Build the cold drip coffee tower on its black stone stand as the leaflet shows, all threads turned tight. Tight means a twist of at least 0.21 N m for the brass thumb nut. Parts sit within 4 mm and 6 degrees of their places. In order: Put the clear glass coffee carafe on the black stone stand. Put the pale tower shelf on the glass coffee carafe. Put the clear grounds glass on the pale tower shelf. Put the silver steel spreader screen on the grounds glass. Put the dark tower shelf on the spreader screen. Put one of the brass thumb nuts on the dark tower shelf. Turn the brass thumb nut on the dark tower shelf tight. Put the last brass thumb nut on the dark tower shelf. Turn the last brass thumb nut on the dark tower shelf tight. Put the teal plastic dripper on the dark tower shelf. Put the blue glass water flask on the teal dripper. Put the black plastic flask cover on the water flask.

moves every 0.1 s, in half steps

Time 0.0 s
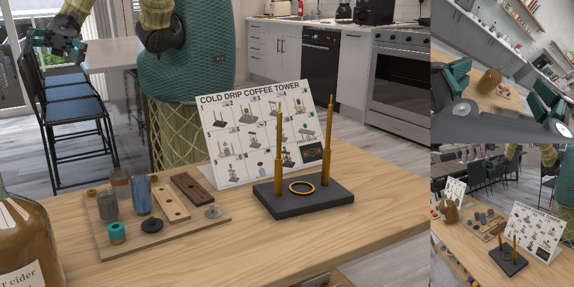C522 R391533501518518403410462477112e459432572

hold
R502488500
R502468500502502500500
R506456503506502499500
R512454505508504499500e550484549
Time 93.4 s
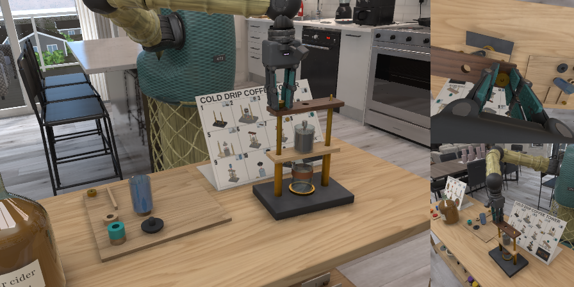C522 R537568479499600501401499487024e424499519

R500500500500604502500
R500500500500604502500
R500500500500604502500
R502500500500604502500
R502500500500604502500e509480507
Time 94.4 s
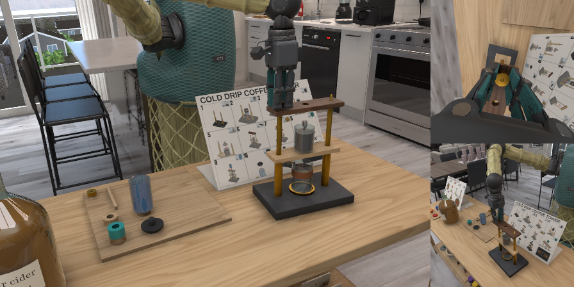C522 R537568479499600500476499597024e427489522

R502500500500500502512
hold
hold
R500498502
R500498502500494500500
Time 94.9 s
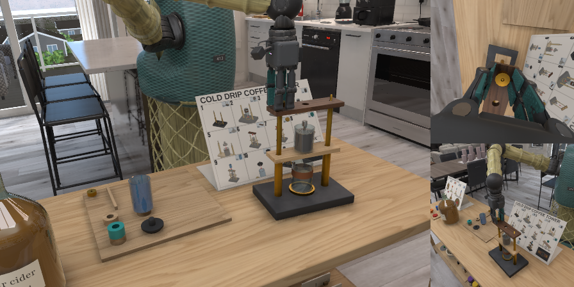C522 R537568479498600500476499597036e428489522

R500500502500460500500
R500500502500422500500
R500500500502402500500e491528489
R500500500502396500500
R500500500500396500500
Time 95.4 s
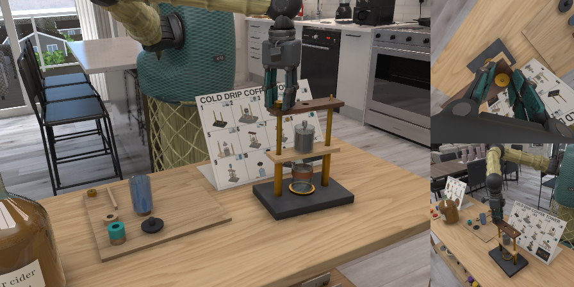C522 R537569479498600501415498552036e426494520

R500500502500396500500
R502498502500396500500
R500500500500396500500
R500500500500396500500e493524493
R500498500502396500500
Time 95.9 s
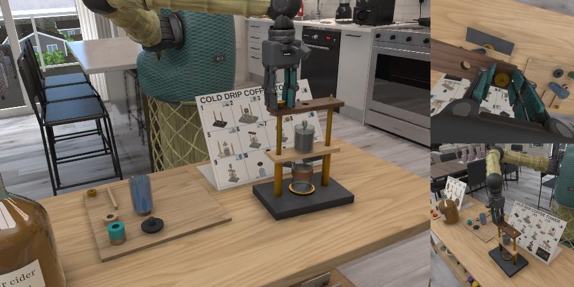C522 R537568479498600500409498459036e424499519

R500500500502396500500
R502500502500396500500
R502500502500396500500
R500498502500396500500e497522494
R500500500502398500500
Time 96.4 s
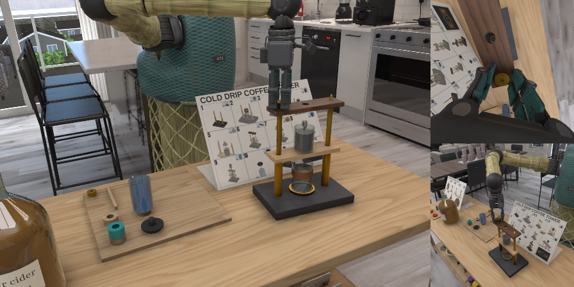C522 R537568480498600500483500401036e424504517

R500500500502398500500
R500500500500396500500
R502498502500396500500
R500498502500396500500
R500500500502396500500e498518496
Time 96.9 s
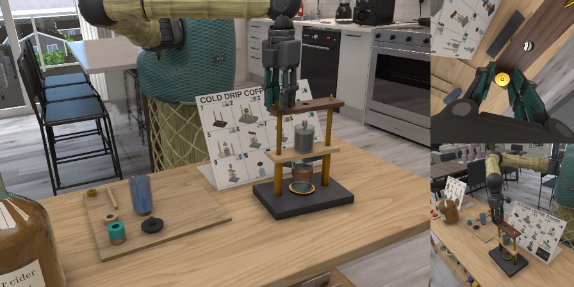C522 R537568479499600500565501424036e423508516

R500500500502396500500
R502500500500396500500
R502498502500398500500
R500500504500398500500
R500500502500396500500e498518496
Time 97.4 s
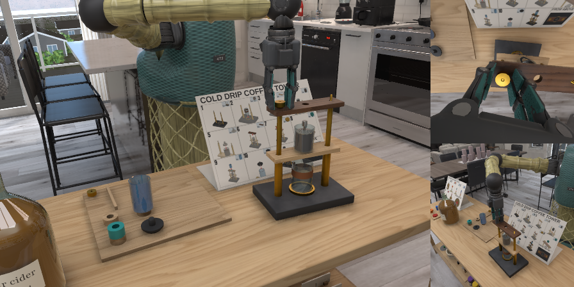C522 R537568480499600500598501520036e423511516

R500500500500396500500
R500500500500396500500
R502498500500412500500
R502500502500452500500
R500500500500486500480
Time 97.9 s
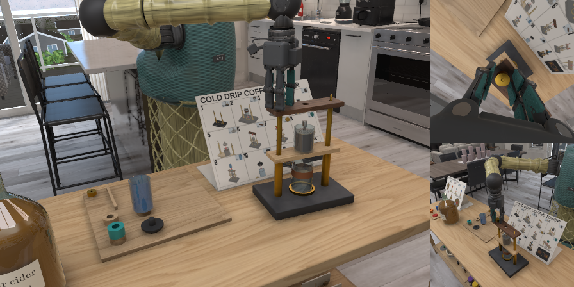C522 R537569480499600500562500579036e423514515

hold
hold
hold
R500498500500516502500
R500498500500556502500
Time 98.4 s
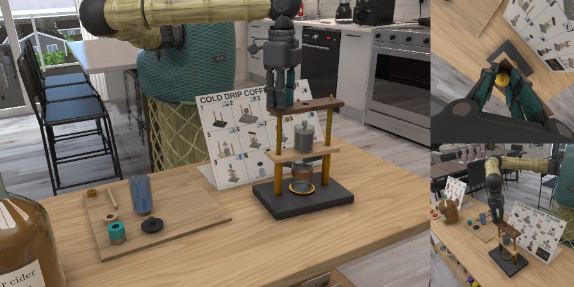C522 R537569480499600501569500572025e423514515

R500498500500590500500e498494502
R498498500498604500500
R498498500498606502500
R500498500500606502500
R500498500500606500500
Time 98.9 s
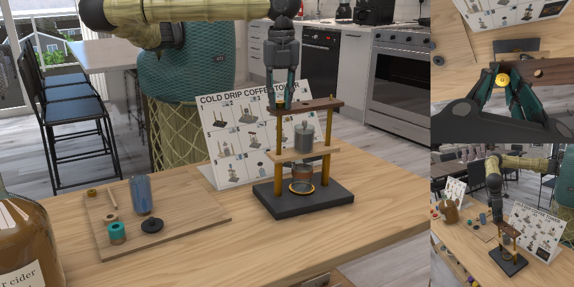C522 R537569480499600501600501495025e423511516

R500498500500606500500e500490502
R500498500500604502500
R500498500500604502500
R500498500500606500500
R500498500500606500500e502490502
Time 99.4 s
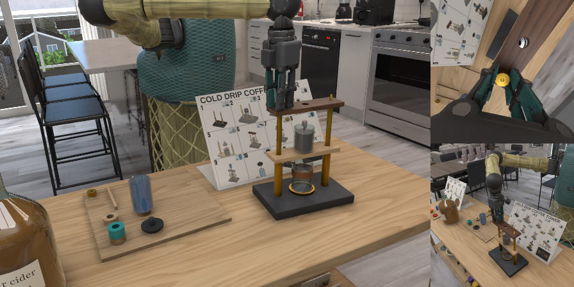C522 R537569480499600501544501410025e423507516

R500498500500606502500
R500498500500604502500
R500498500500604500500
R500498500498604500500
R500498500498604502500e504486504
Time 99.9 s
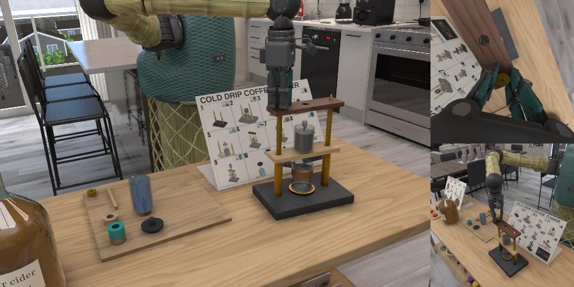C522 R537569480499600501450500413024e423503518

R500498500498606502500
R500498500498606502500
R500498500498604502500
R500498500498604502500
R500498500500604502500
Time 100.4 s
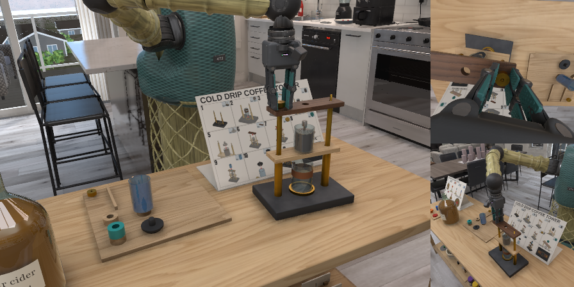C522 R537569480499600500400499494024e424499519

R500498500500604502500e508482505
R500498500500604502500
R500500500500604502500
R500500500500602502500
R500500500500592502500
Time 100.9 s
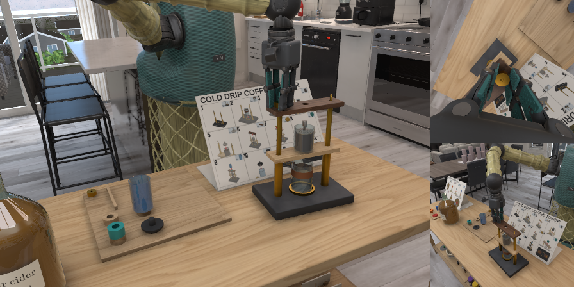C522 R537569479499600500437499577025e426493521

R500500500500582502500e510484505
R502500500500570502500
R502500500500556502500
R502500500500534500500
hold
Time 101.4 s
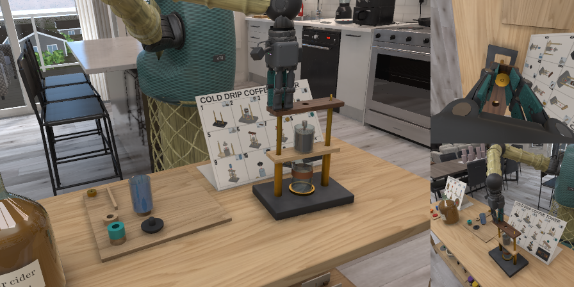C522 R537569479498600501478499597024e427490522

hold
R500500500500504500515
hold
hold
R502498502
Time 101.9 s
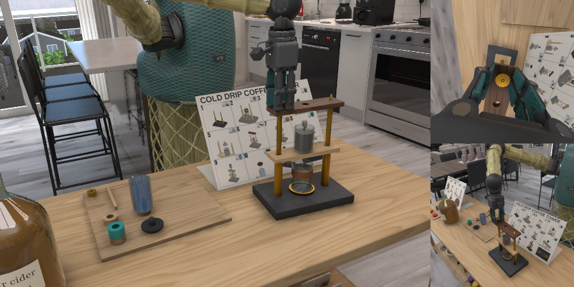C522 R537569479498600501479499598040e427490522

R500494502
R496480504
R486464503
R461462506500490500500
R435472510500478500500
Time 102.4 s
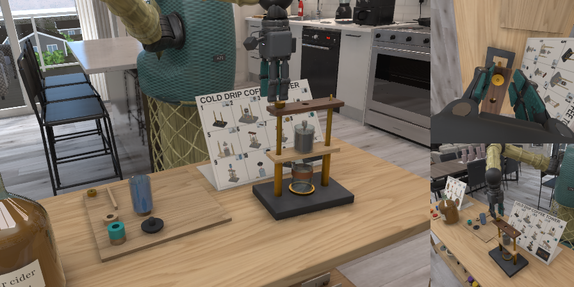C522 R533563480498600501477499597040e423487523

R413494510500466500500
R401514509500454500500e399530508
R392532512500440500500e389544510
R386540513500430500504e384550515
R386542513500424500500e385552521
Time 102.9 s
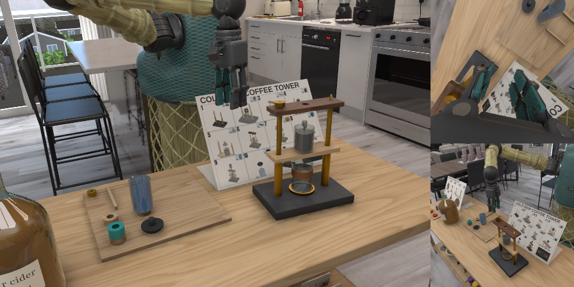C522 R503569484499600500429500571044e395496527

R388544513500420502504e393558524
R394544514500418502500
R396544512500418500504
R398544512500420500500
R400544513500420502504
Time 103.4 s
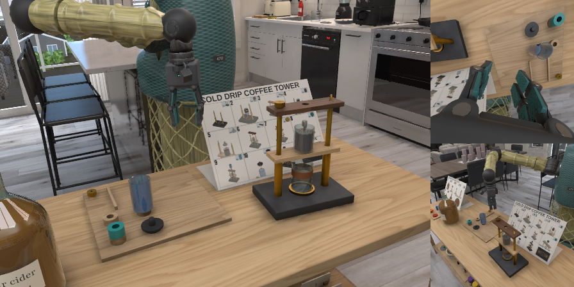C522 R474581487500600499400500503054e367511536

R403544511500418502500
R403546511500418502503
R400546513500418502500
R400546513498418502504
R400546513498420502500
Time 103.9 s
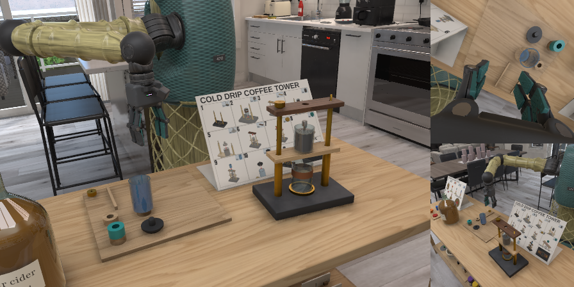C522 R447593491501600499427500432062e345529550

R396550514500420502500
R392554512500422502500
R390556512500424502500
R390558514500428502500
R394560514500436504500e452564580
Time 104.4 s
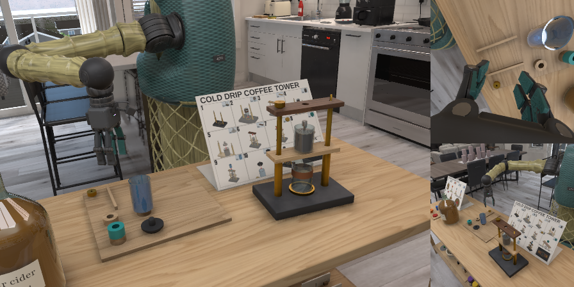C522 R418609494501600500488500401062e328550571

R402560513500452504500e461548573
R417556510500468502500e470542563
R439548508500484502500e479534548
R459538506e485520535
R480528504
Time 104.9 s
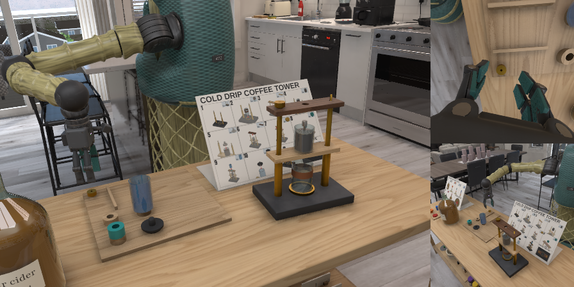C522 R401621496501600500509500400062e321560587

R491520505
R500508504
hold
hold
hold
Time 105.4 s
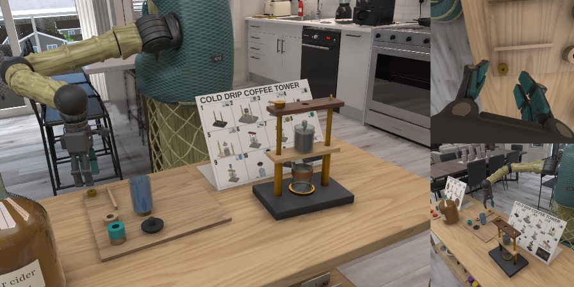C522 R399624497500600500508500400062e320561588

hold
hold
hold
R504502500
R502502500
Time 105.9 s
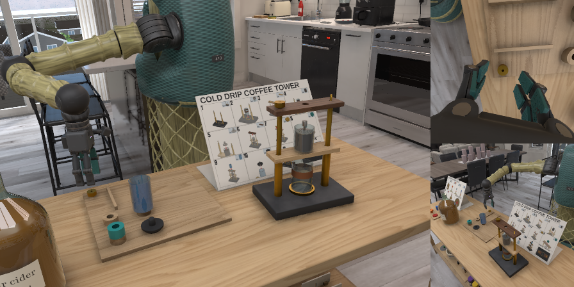C522 R400624497500600500508500400062e320561587

hold
hold
R500518500500500500485
R500534498500500500482
R500544498
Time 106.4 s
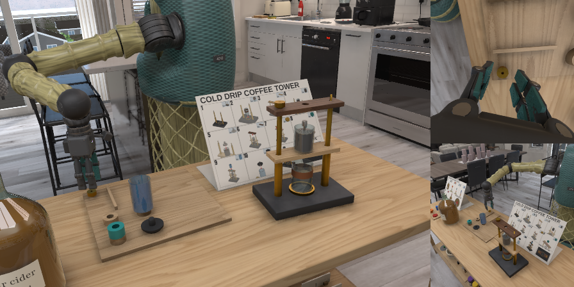C522 R400627497500600500508500400046e321560587

R500546500
R498538500
R500528500
R502512502498500500500
hold
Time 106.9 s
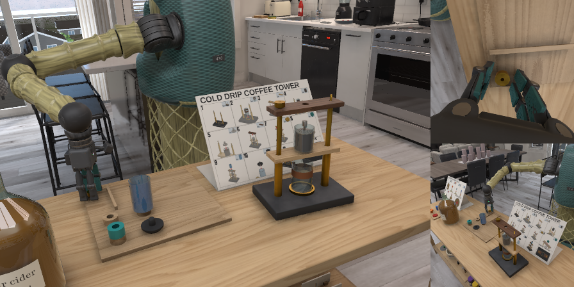C522 R399637497500600500508500400044e321560586

R504496502
R504498502500500500472
R504498502
hold
hold
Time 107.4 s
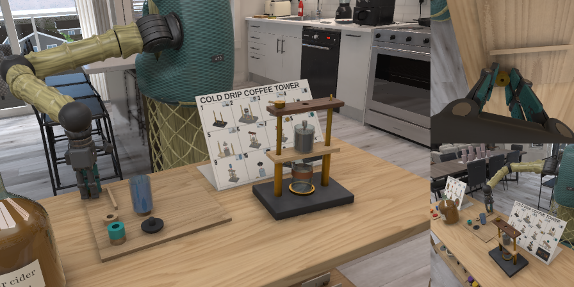C522 R400637497500600500508500400025e321560586

hold
hold
R506478501
R514456501500498500500
R540438502500492500500
R566430500500486500500
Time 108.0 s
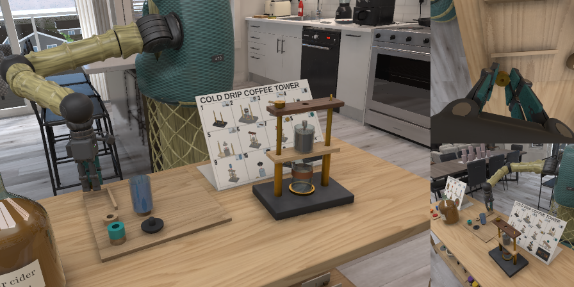C522 R403628497501600500511500401024e321559585

R589426498500480502500
R600428500500476500500
R606432500500476500500
R608436500502474500500
R611440499502472500500
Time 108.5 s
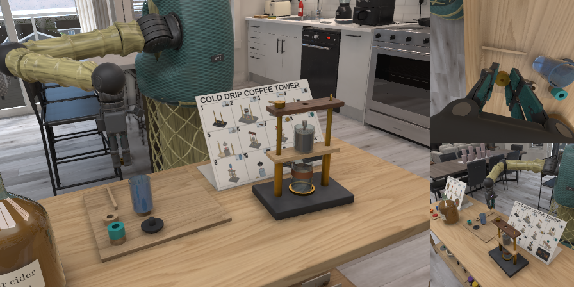C522 R426611496500600499529500404024e332544565

R611442498500470498500
R609442498500468498500
R607444498500468498500
R609446496500468498500
R607448494500468500500
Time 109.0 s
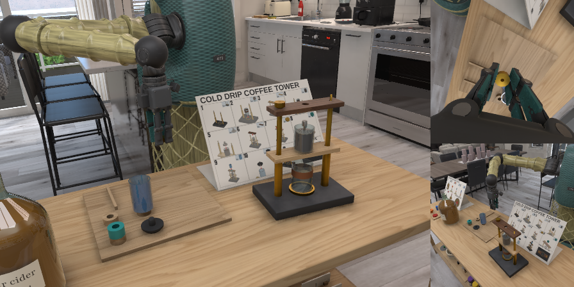C522 R459594496499600500557500418024e351524546

R607448494500466500500
R611448499500466498500e587444450
R612444501500466498500e591448454
R612446501500466500500e592450459
R613448499500466500500
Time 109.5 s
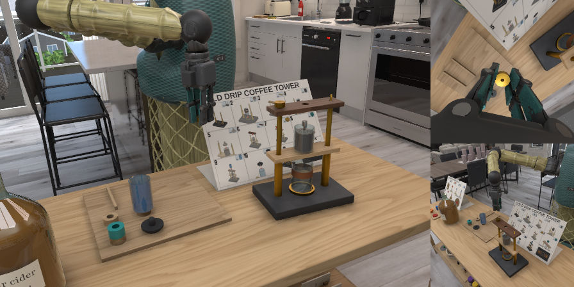C522 R489580494499600500580501440024e376507531

R613452499500466500500
R615450499498466498500
R614452501498468498500
R615454499500470500500
R615456497500470500500
